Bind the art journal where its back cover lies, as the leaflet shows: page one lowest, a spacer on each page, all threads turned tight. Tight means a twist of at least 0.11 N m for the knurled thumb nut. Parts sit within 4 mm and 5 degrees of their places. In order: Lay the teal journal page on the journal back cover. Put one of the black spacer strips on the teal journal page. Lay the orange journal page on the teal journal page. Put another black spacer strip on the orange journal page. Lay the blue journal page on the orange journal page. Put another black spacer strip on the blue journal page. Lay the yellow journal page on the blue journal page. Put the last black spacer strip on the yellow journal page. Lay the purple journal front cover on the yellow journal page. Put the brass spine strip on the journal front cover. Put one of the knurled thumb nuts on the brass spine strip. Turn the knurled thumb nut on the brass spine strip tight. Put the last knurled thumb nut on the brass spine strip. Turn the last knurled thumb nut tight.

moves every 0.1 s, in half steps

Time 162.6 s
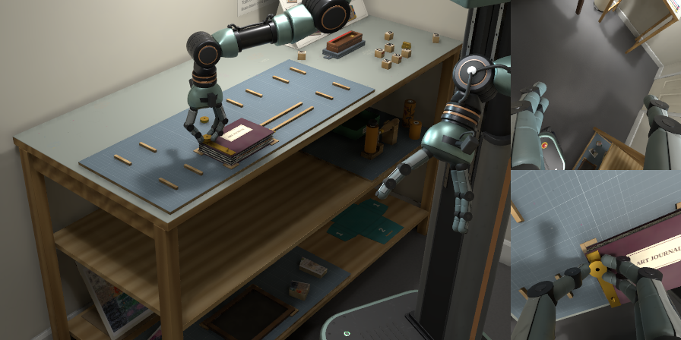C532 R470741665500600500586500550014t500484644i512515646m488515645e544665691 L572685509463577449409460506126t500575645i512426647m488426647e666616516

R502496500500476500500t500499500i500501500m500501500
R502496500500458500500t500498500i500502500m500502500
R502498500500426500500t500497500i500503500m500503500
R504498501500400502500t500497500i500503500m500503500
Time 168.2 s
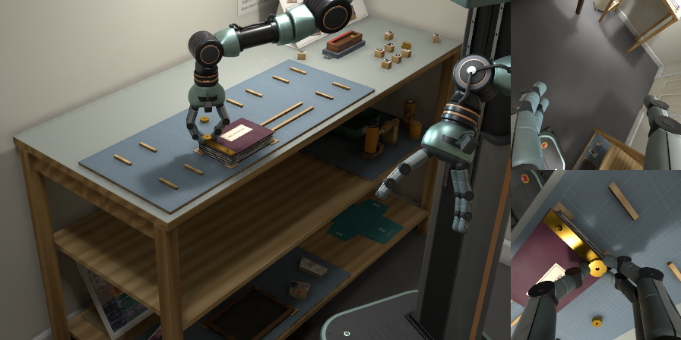C532 R471741666500600500400500495014t500485645i512517646m488514646e545665692 L572685509463577449409460507126t500575645i512426647m488426647e666616516

R501498496500622500500
R501496496500622500500
R501498496500626500500
R499498496500624500500
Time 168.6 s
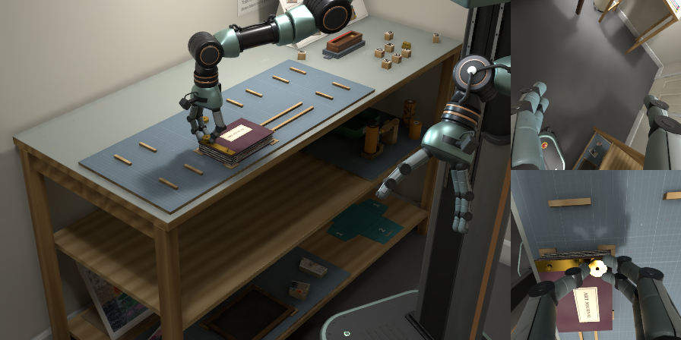C532 R471741665500600500431500573014t500485645i512517646m488514646e544665691 L572685509463577449409460506126t500575645i512426647m488426647e666616516

R498498498500624500500
R498498498500624500500
R498498498500622502500
R498498500500622502500
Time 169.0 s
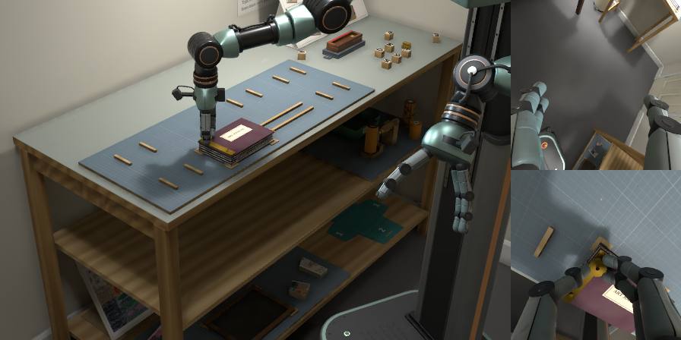C532 R471741665500600500511500599014t500485645i512517646m488514646e544665691 L572685509463577449409460506126t500575645i512426647m488426647e666616516

R498498502500626500500
R498498502500624500500
R498498502500618500500
R500498502500584500500
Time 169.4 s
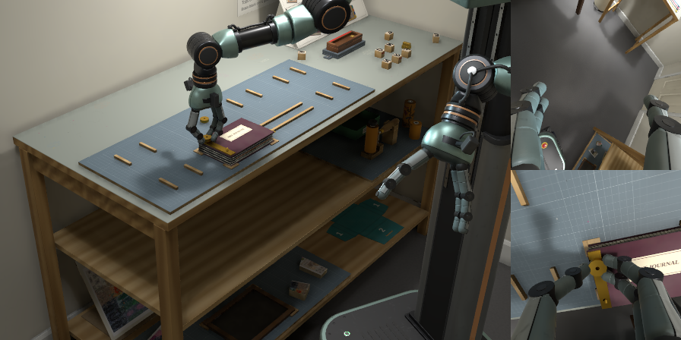C532 R470741665500600500576500565014t500485645i512517646m488514646e544665691 L572685509463577449409460506126t500575645i512426647m488426647e666616516

R500498502500544500500
R502498502500516500500t500520491i500483494m500486495
Rt500516493i500486495m500490496
R502498502
hold
Rt500512495i500489496m500492497
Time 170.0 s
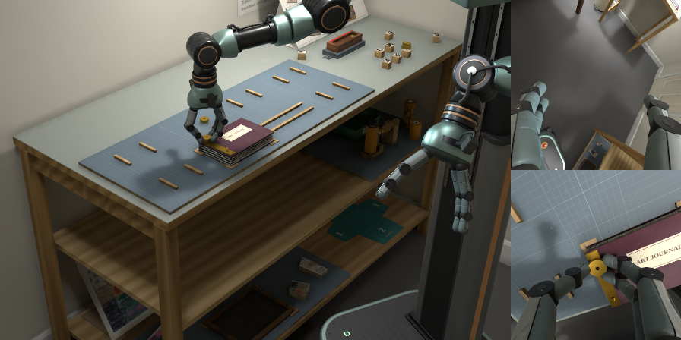C532 R470741665500600500587500549014t500484645i512517646m488514646e544665691 L572685509463577449409460506126t500575645i512426647m488426647e666616516

R502498502500498500500t500504499i500496499m500497499
R501498504500492500500t500499500i500501500m500501500
R501496504500476500500t500498500i500502500m500502500
R502496502498458502500t500497500i500503500m500503500
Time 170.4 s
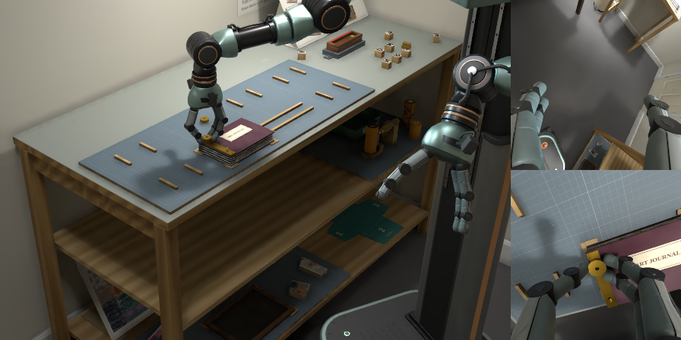C532 R470740665500600500581500558019t500482646i512519647m488516646e543665691 L572685509463577449409460506126t500575645i512426647m488426647e666616516

R502498500498428502500t500497500i500504500m500504500
R502498500500400500500t500495500i500504500m500506500
R502498500500388500500i500502500
R504498501500384500500
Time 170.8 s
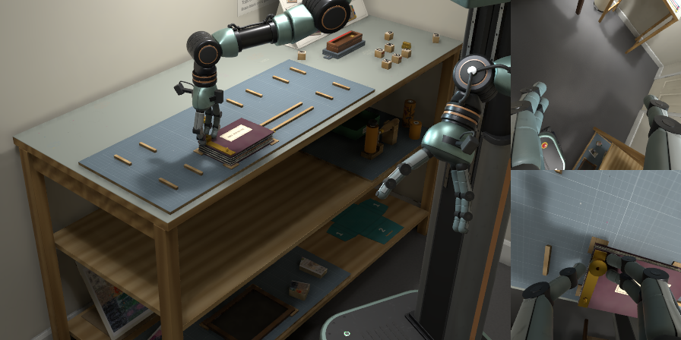C532 R471740665500600500525500597028t500477646i512522647m488522646e544665691 L572685509463577449409460506126t500575645i512426647m488426647e666616516

R504500503500384500500
R504498503500384500500
R504498503500384502500
R504498503498380502500
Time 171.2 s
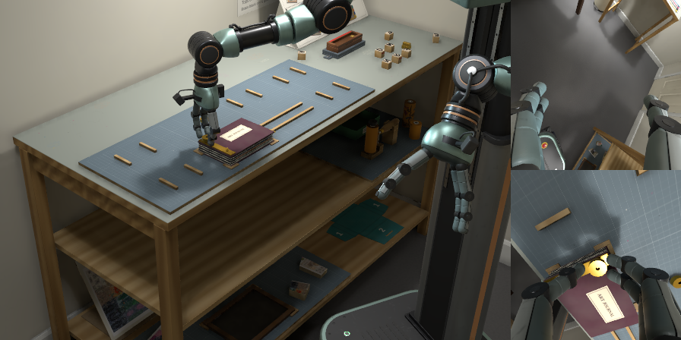C532 R471740665500600500446500584029t500477646i512522647m488523647e544665691 L572685509463577449409460506126t500575645i512426647m488426647e666616516

R503500505498384500500
R501498504500384500500
R501498504500384500500
R501498504500384500500
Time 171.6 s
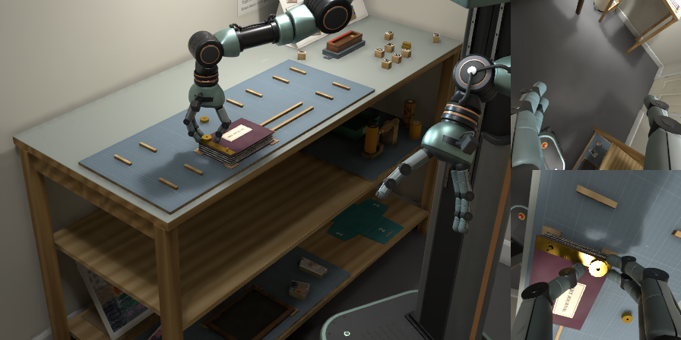C532 R471740665500600500402500518029t500477646i512522647m488523647e545665692 L572685509463577449409460506126t500575645i512426647m488426647e666616516

R501498504500384500500
R499498504500382500500
R499498504500384500500
R499500504500382502500
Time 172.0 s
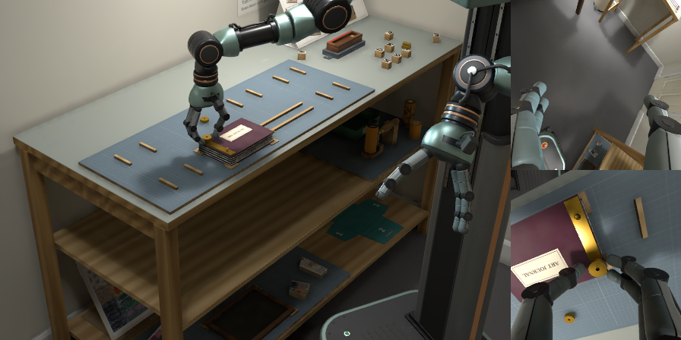C532 R471740666500600500421500439029t500477646i512522647m488523647e544665692 L572685509463577449409460506126t500575645i512426647m488426647e666616516

R499500504500384502500
R499498504500382500500
R498498502500382500500
R498498502500382500500
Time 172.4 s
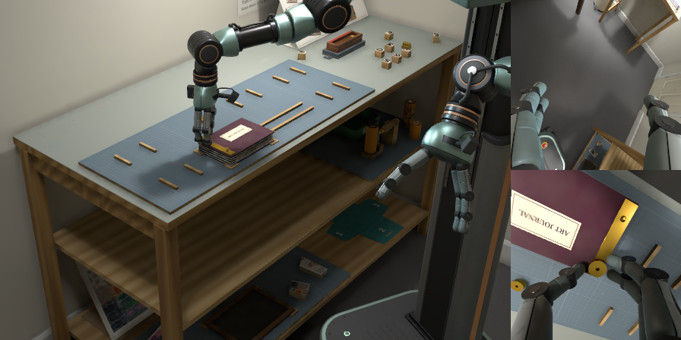C532 R471741666500600500491500400029t500477646i512522647m488523647e544665692 L572685509463577449409460506126t500575645i512426647m488426647e666616516

R500498500500382500500
R500498500500384500500
R500498500500384500500
R500498500500382500500
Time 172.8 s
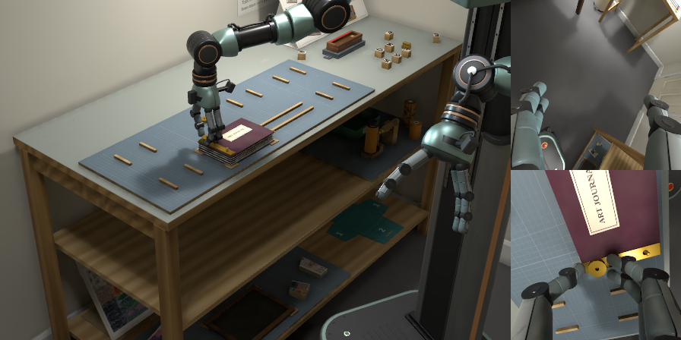C532 R470740666500600500566500425029t500477646i512522647m488523647e544665692 L572685509463577449409460506126t500575645i512426647m488426647e666616516

R500498500500384500500
R500500500498382500500
R500500500498382500500
R502498500500388502500
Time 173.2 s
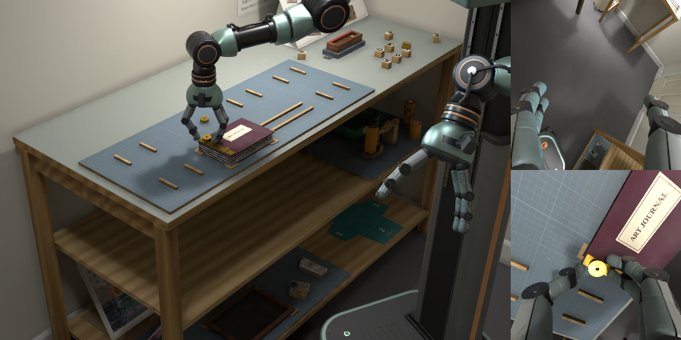C532 R470740665500600500600500497029t500477646i512522647m488523647e543665691 L572685509463577449409460506126t500575645i512426647m488426647e666616516

R502498500500428502500
R502498500500470500500
hold
hold
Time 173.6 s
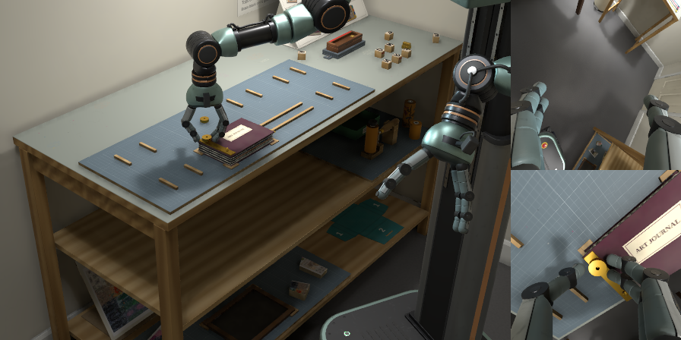C532 R470740665500600500598500520029t500477646i512522647m488523646e543665691 L572685509463577449409460506126t500575645i512426647m488426647e666616516

R502500502500502500500t500505500i500496500m500496500
R502500502500504500500t500511500i500489500m500489500
R502500502500508500500t500506498i500495499m500496499
R502498502500514500500t500503500i500497500m500498500
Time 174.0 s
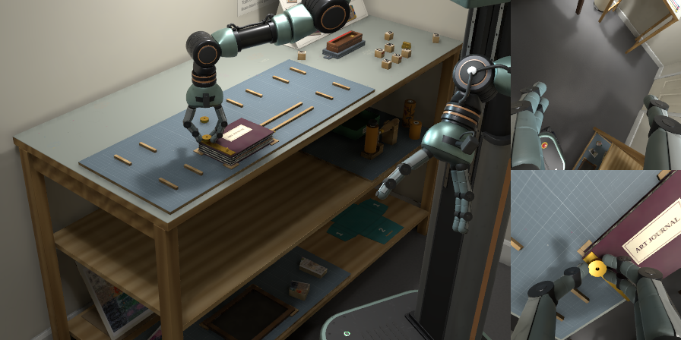C532 R470741665500600500599500516018t500482645i512517647m488517647e543665691 L572685509463577449409460506126t500575645i512426647m488426647e666616516

R502498502500528500500t500506498i500495499m500496499
R502498502500548500500t500515494i500489496m500489496
R502498502500578500500t500521490i500484493m500484494
R501498504500606500500t500517493i500487495m500488496
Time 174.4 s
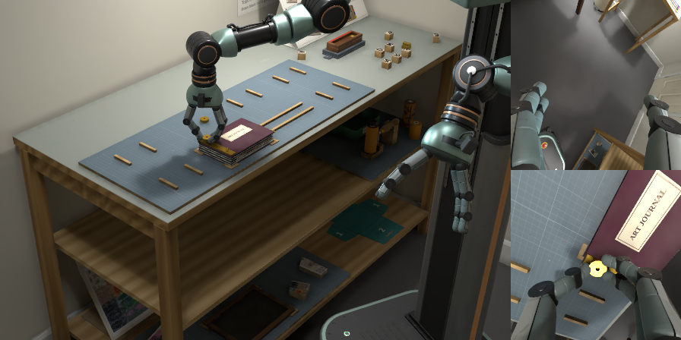C532 R470741665500600500596500474013t500485645i512515646m488515646e543665691 L572685509463577449409460506126t500575645i512426647m488426647e666616516

R501498504500622500500
R503498505500622500500t500518492i500486494m500487495
R504498503500624500500t500520490i500484493m500485494
R504498503500624500500t500522489i500482492m500484493
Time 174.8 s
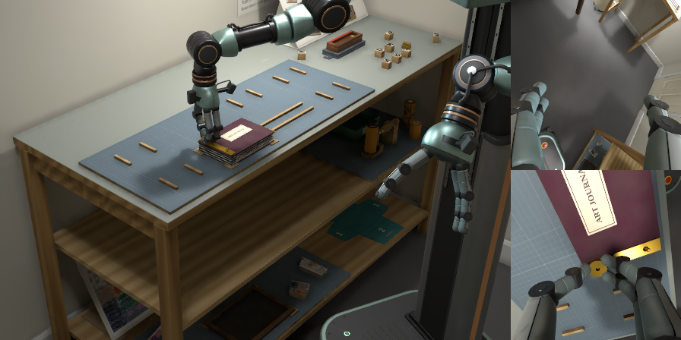C532 R470741666500600500544500410013t500485645i512515646m488515646e544665692 L572685509463577449409460506126t500575645i512426647m488426647e666616516

R504498503500624500500i500483493
R504498501500626500500
R504498501500624500500
R504498501500626500500
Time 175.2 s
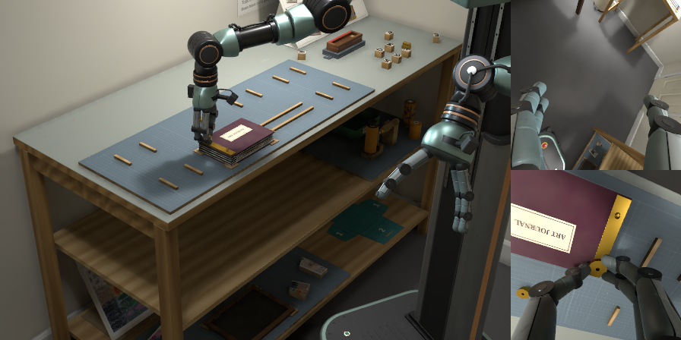C532 R471741666500600500458500409013t500485645i512515646m488515646e544665692 L572685509463577449409460506126t500575645i512426647m488426647e666616516

R504498501500624500500
R502498498500622500500
R502498498500624500500
R502498498500622500500
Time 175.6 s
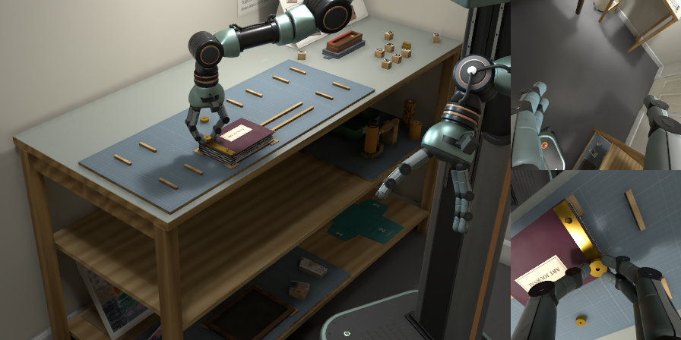C532 R471741665500600500404500474013t500485645i512515646m488515646e545665692 L572685509463577449409460506126t500575645i512426647m488426647e666616516

R502498498500626500500
R500498498500622500500
R500498500500622500500
R500498500500624500500
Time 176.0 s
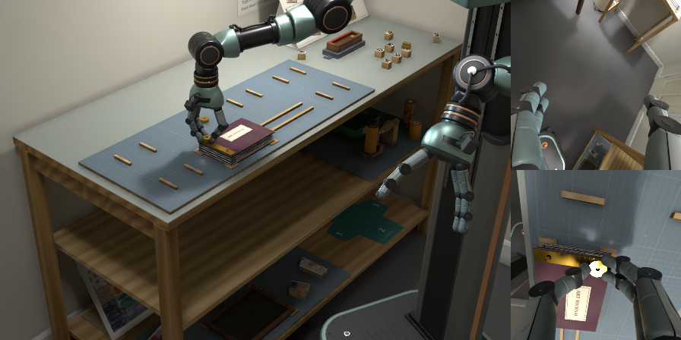C532 R471741665500600500417500556013t500485645i512515646m488515646e545665691 L572685509463577449409460506126t500575645i512426647m488426647e666616516

R500498500500624500500
R500498500500622500500
R500498500500626500500
R500498502500622500500
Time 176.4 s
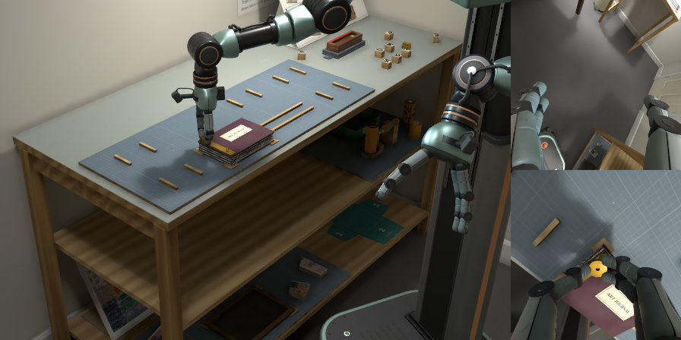C532 R471741665500600500491500600013t500485645i512515646m488515646e544665691 L572685509463577449409460506126t500575645i512426647m488426647e666616516

R500498502500622500500
R500498502500622500500
R500498502500624500500
R500498502500620500500
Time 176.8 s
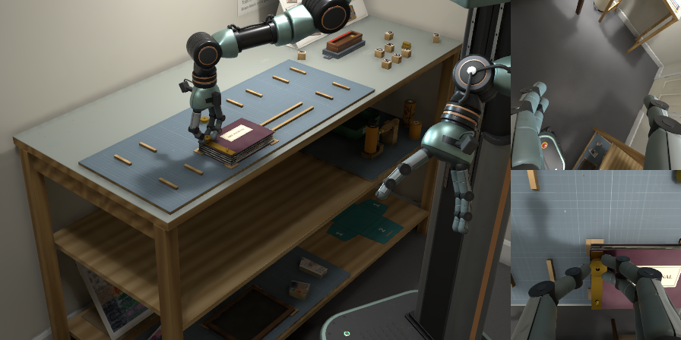C532 R470741665500600500569500572013t500485645i512515646m488515646e544665691 L572685509463577449409460506126t500575645i512426647m488426647e666616516

R500498502500584500500
R502498502500542500500
R502498502500516500500
hold
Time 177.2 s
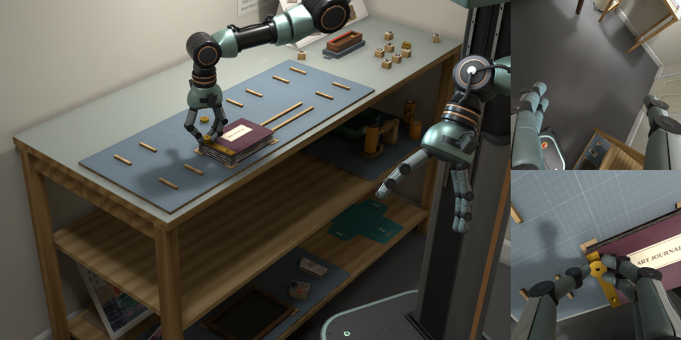C532 R470741665500600500587500549013t500485645i512515646m488515646e543665691 L572685509463577449409460507126t500575645i512426647m488426647e666616516

hold
R502498502500496502500t500516493i500487495m500488496
R504498503500492502500t500506498i500495499m500496499
R504496503500476500500t500499500i500501500m500501500
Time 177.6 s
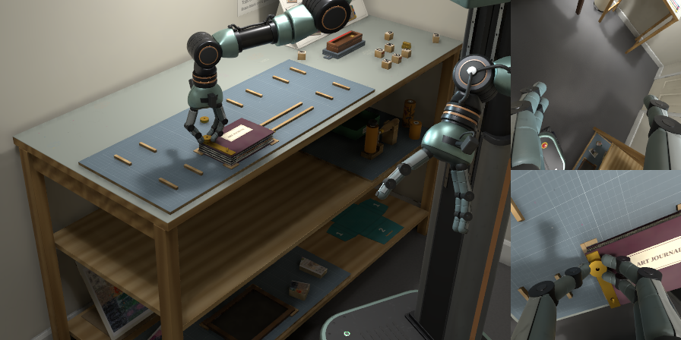C532 R470741665500600500585500552014t500484645i512516647m488515646e544665691 L572685509463577449409460506126t500575645i512426647m488426647e666616516

R504496503500458500500t500498500i500502500m500502500
R502498500500428500500t500498500i500503500m500504500
R502498500500400500500t500497500i500504500m500504500
R504498501500384500500t500495500i500505500m500506500
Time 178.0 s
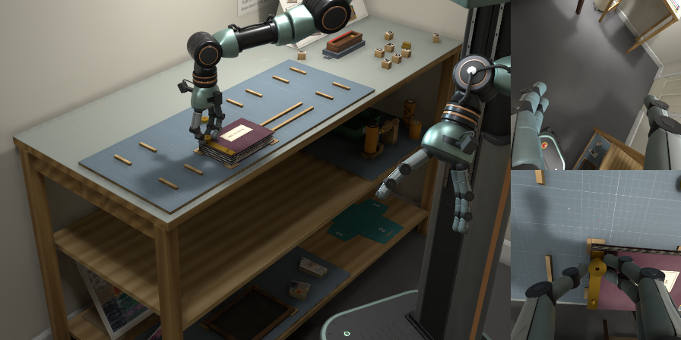C532 R471741665500600500544500590022t500480646i512519647m488519646e544665691 L572685509463577449409460506126t500575645i512426647m488426647e666616516

R504498501500382500500t500495500m500505500
R504498503500382500500t500497500m500503500
R502498502498382500500
R504498503498384500500
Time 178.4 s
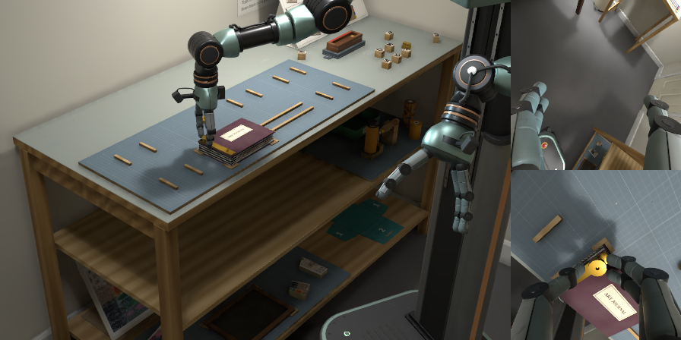C532 R471741665500600500464500593029t500477646i512522647m488522646e544665691 L572685509463577449409460506126t500575645i512426647m488426647e666616516

R504500503500384500500
R503498505500382500500
R501498504500382500500
R501498504500382500500
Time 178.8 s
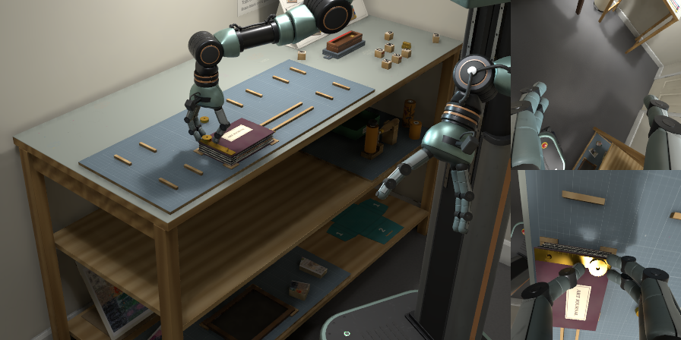C532 R471740665500600500407500537029t500477646i512522647m488522646e545665691 L572685509463577449409460506126t500575645i512426647m488426647e666616516

R501500504500382500500
R501500504500384500500
R499498504500386500500
R499498504500384500500
